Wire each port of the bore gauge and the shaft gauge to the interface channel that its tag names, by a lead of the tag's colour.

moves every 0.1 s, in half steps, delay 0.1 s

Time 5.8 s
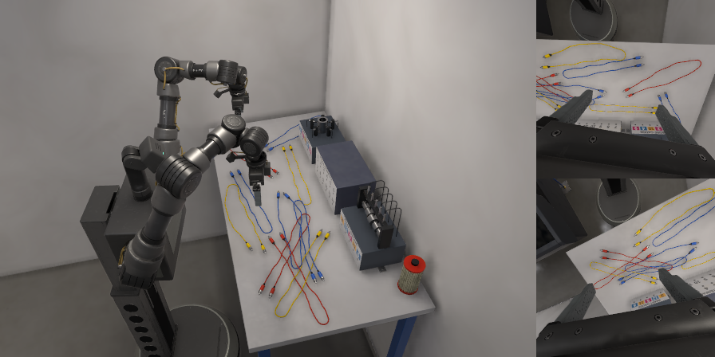C542 R484748509500600500499500600110e432691468 L461757632500600500499500600110e397693628

hold
R500496500 L500496500
R500486500e500486500 L500486500e500486500
R498472499e501472498 L500472500e499472502
R498460499e501460498 L498460499e499460502
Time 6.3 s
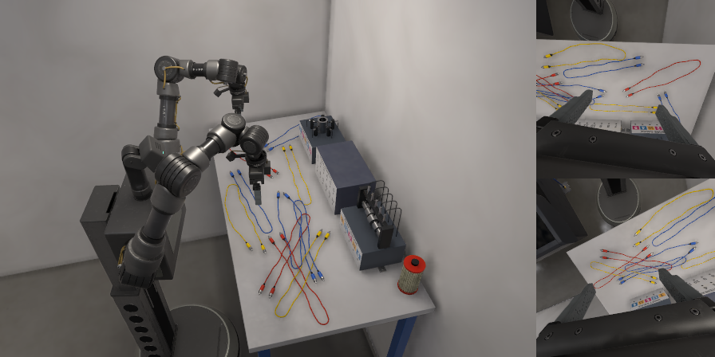C542 R484745509500600500499500600110e431688468 L461754632500600500499500600110e397690628

R499452497e495456506 L498450499e500454496
R501448498e493456510 L498446499e502452492
R500450500e493456510 L500450500e501454494
R500454500e497456505 L501454498e501456498
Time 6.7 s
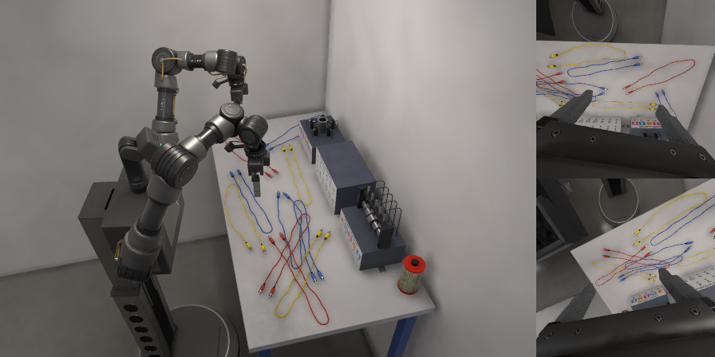C542 R484735508500600500499500600110e430679470 L461743632500600500499500600110e397680627

R500460500e504458497 L501460498e499458502
R500460500e505458496 L500462500e499458502
R500456500e500456500 L500456500e500456500
R500456500e499456502 L498456499e500456500
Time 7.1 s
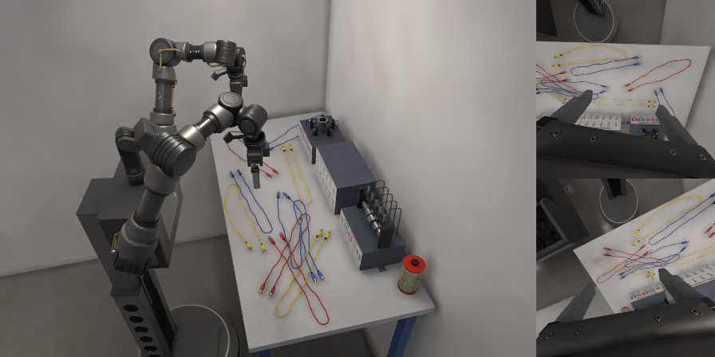C542 R484727509500600500499500600110e430672470 L461736632500600500499500600110e397674627

R498456499e499456502 L498454499e500456500
R498458499e502458496 L500458500e501458503
R500458500e501458498 L500458500e501458503
R501458498e501458498 L501460498e499458502
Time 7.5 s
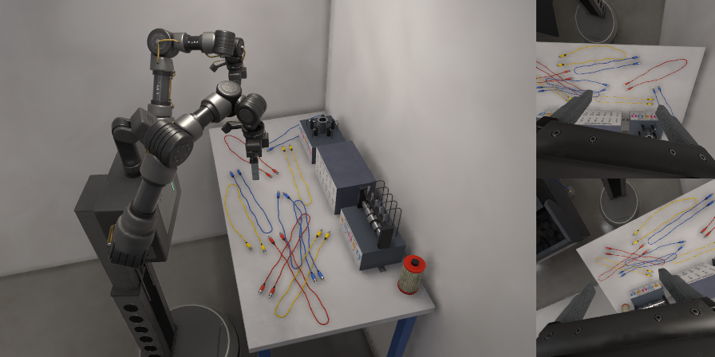C542 R483717509500600500499500600110e430661470 L461726632500600500499500600110e398662627

R501462498e505458496 L501462498e498460504
R500470500e512460486 L500470500e499464511
R500484500e510474489 L498482499e500478509
R500494500 L500494500
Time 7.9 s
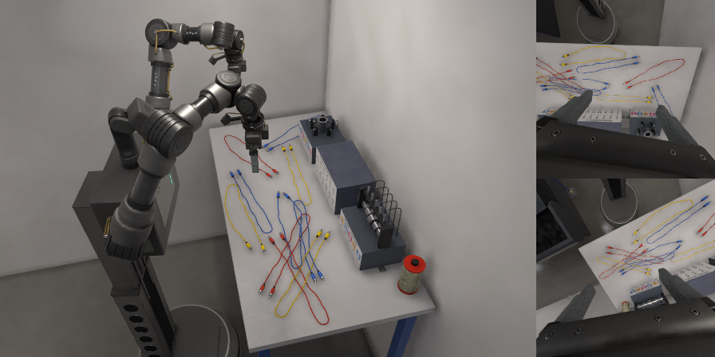C542 R484711509500600500499500600110e432653468 L461719632500600500499500600110e397655629

hold
hold
hold
hold
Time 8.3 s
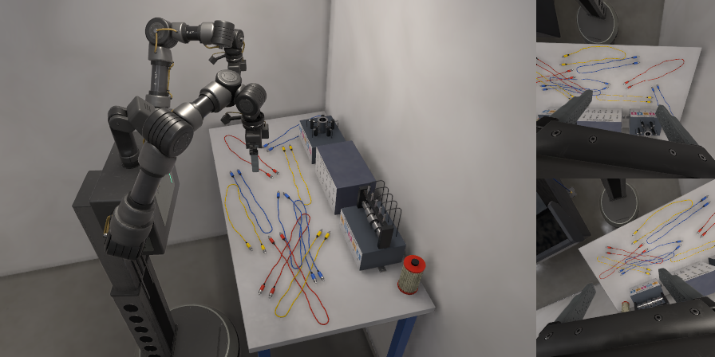C542 R484711509500600500499500600110e432653468 L461719632500600500499500600110e397655629

R499500497
R504508493498496499500
R515520485493490496500
R527536474487480495500
R537552463482472495500e528516499
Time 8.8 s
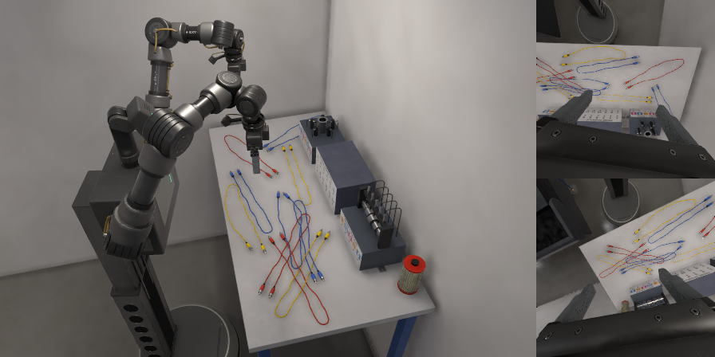C542 R485713507501600498496502600110e433654467 L461719632500600500499500600110e397655628

R543566452476464494500e538522493
R549576444472456492500e540524492
R553586437467446494500e543528491
R554594431463438497500e549534492
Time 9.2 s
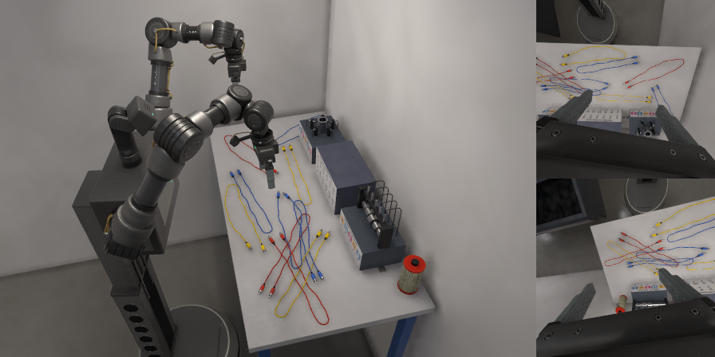C542 R495728496509598481467521592110e442659466 L461719632500600500499500600110e397655628

R555600429460428499500e553540489
R554604431455420504500e556546488
R549604436452414506500e557550489
R544606442450408510500e558554488
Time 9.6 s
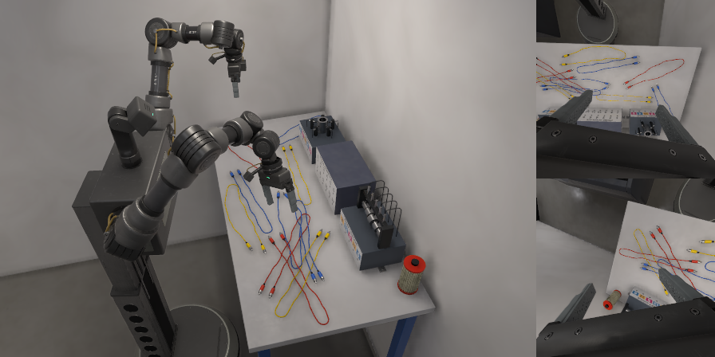C542 R506749482524589461427543552110e454669464 L461719632500600500499500600110e397655628

R535604455451406513500e555558486
R527604466451402515500e552562487
R518602478451402515500e551564484
R510596485457406514500e548566478
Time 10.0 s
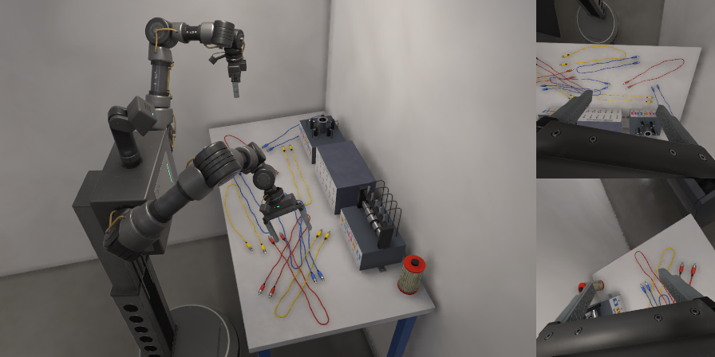C542 R514772473546577456411540477110e465682461 L461719632500600500499500600110e397655628

R503592490464412513500e543566469
R494588495468418510500e541566465
R485580499471424508500e535564467
R475572505475430505500e530558468
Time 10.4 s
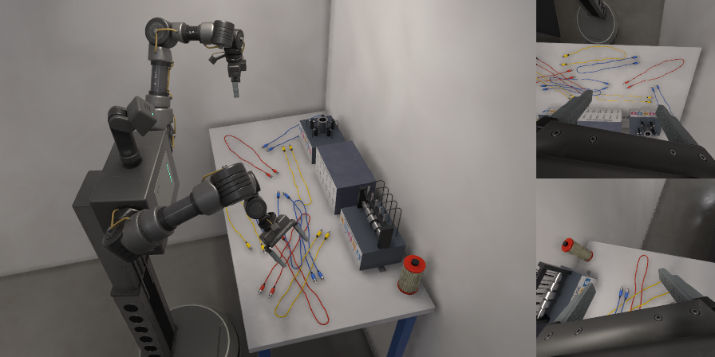C542 R514791472564571471442520421110e473695454 L461719632500600500499500600110e397655629

R469562508478436504500e525554470
R467550512483444502500e519550472
R468540513487452500500e516546479
R472530510489462499500e511536483
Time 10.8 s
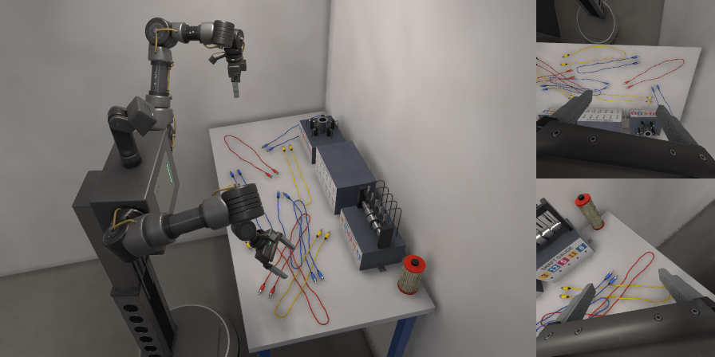C542 R507803474571570491482505402110e478706449 L461719632500600500499500600110e397655628

R477522506491472500500
R481516506496482500500
R491508504498490499500
hold
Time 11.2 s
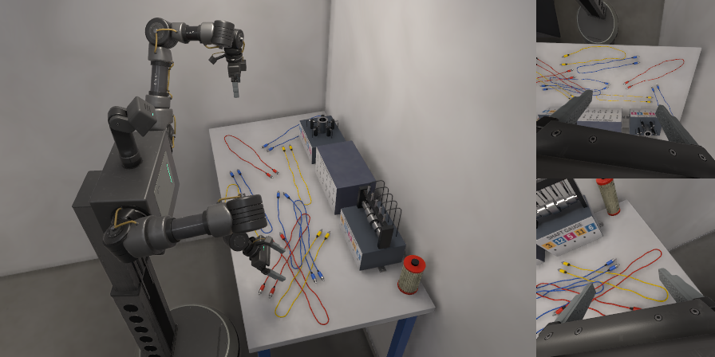C542 R503807475572569500500500400110e479710448 L461719632500600500499500600110e397655628

hold
hold
L499500502
L499502515500506496500
L498504535501512489500
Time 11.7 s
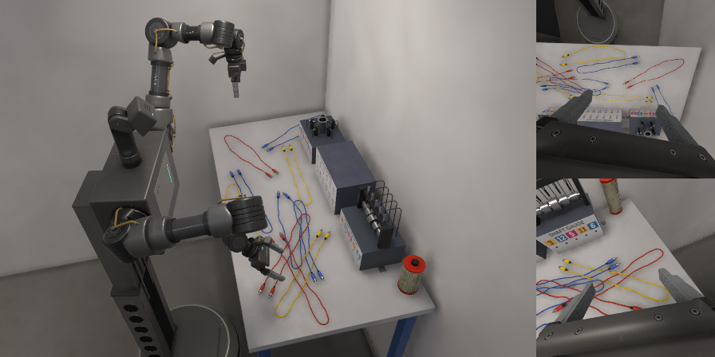C542 R503808475572569501501500400110e479710447 L461719633500600500500500600110e397656629

L496508559503518481500e453518534
L495516579504526475500e438526545
L498524591507532470500e428540555
L502532596510538464500e426556563
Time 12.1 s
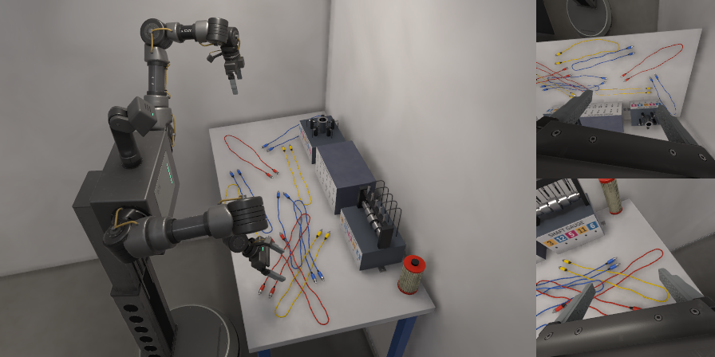C542 R503807475572569501501500400110e479710447 L461722646515599501515497599110e385661638

L511540596513540462500e425570567
L521548590517542459500e428582569
L531556579520544457500e435594568
L543558565523542456500e446602564
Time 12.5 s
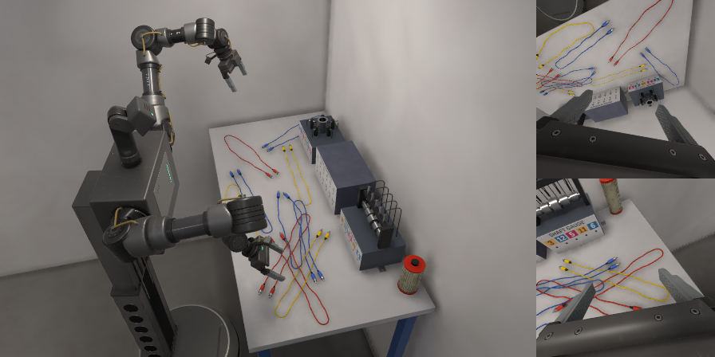C542 R503807475572569501501500400110e479710447 L463731665542591502540480589110e371678652

L554554548526538455500e462604559
L561546530527536458500
L566538512525532461500
L565530500525524466500e502584535
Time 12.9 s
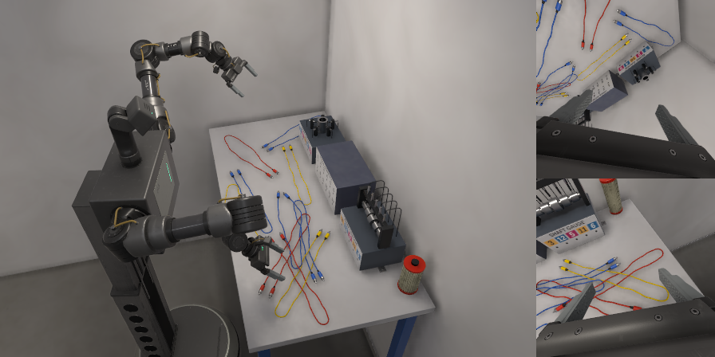C542 R503807475572569500501500400110e479710447 L474742674568574501552451570110e366698663

L560520493522518471500e508574529
L548512491517514475500e510554519
L534506491514510482500e507536513
L517502493507506490500e503520506
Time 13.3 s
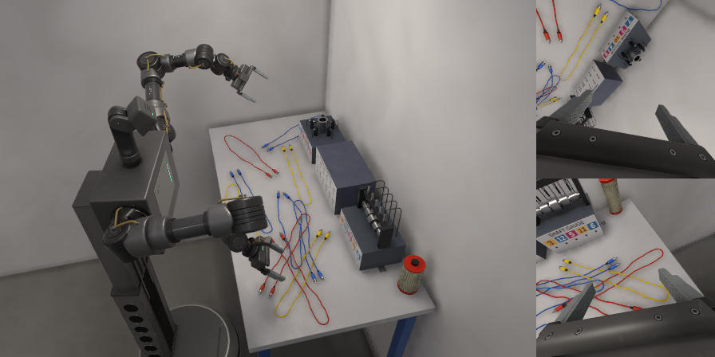C542 R503808475572569500501500400110e479710447 L486746673581559500549432555110e367710667

L507500495
hold
hold
hold
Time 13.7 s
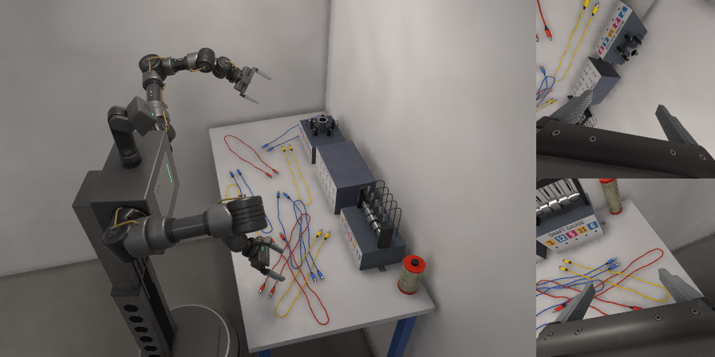C542 R503807475572569500501500400110e479710447 L488746672582557500548430553110e368711668

L500502500
L502514496502502501500
L506534488503506504500e514522507
L515560476505510507500e525536513
